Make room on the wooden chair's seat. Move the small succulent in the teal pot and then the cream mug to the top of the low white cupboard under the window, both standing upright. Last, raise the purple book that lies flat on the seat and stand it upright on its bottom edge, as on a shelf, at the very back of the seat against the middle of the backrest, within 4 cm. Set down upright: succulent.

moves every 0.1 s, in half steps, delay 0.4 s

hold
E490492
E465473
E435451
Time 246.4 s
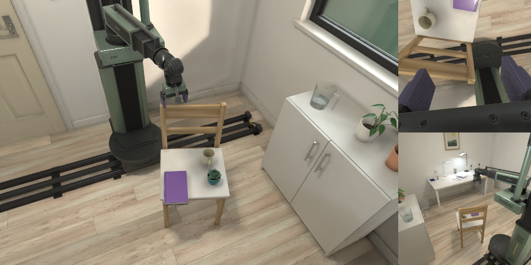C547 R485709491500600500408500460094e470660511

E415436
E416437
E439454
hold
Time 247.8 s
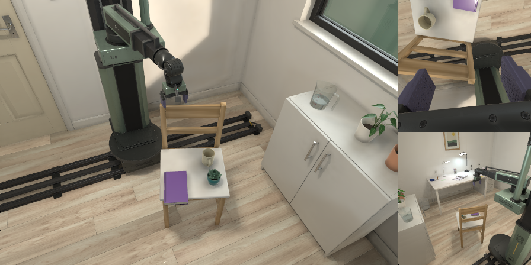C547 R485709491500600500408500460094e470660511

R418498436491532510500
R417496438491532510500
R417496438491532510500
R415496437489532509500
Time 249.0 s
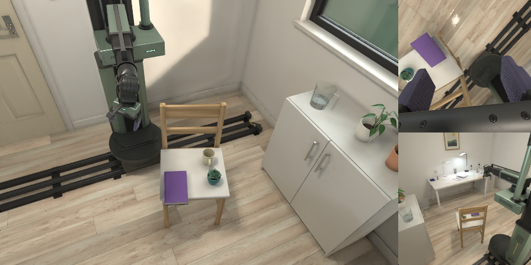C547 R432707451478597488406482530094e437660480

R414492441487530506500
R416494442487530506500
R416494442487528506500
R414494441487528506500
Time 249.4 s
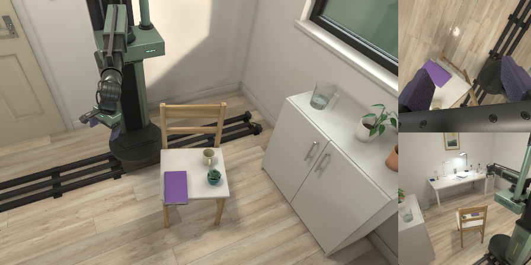C547 R416707439472595486415482550094e424660469

R414492441486528506500
R416492442486526506500
R416492442486526506500
R414492441486526506500
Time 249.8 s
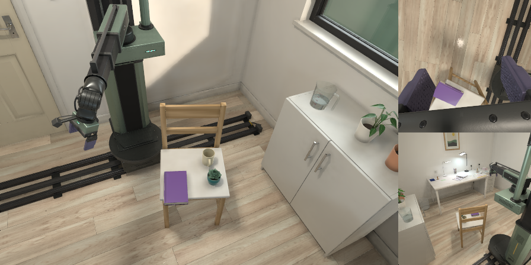C547 R395705424464592485431485571094e411660457

R416492440486524504500
R420492436484524503500
R425492440486522504500
R453496462491514503500
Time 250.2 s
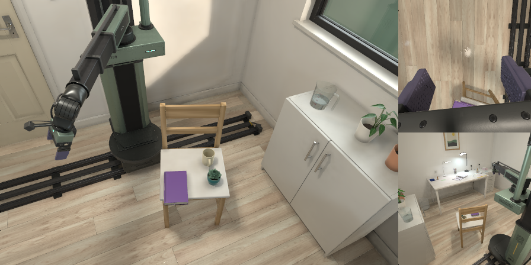C547 R376704412457589484448490585094e398660444

hold
R500498500
hold
hold
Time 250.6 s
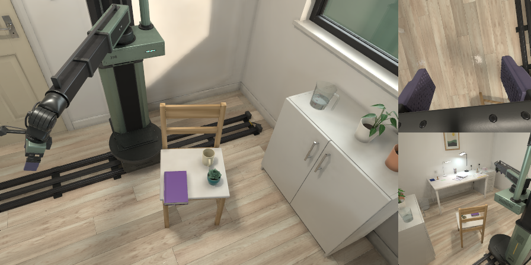C547 R359702398452586483464499593094e385660431

B500503500
B500507500
B500513500
B500518500
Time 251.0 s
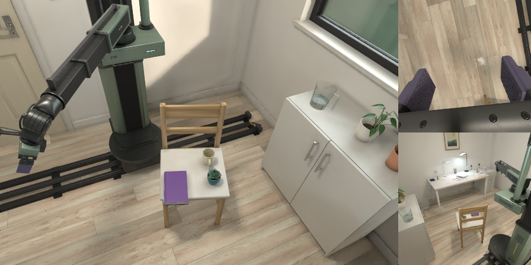C547 R357702397451585482466500594094e384660430

B500523500
B500528500
B500533500
B500537500
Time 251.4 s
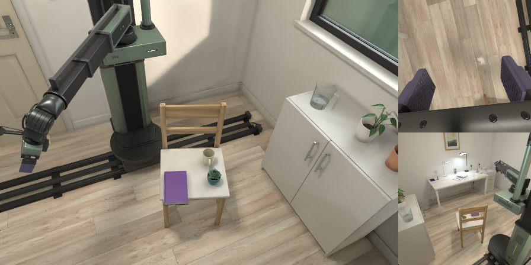C547 R359702398451585482466500594094e386660431

B500541500
B500546500
B500550500
B499553500
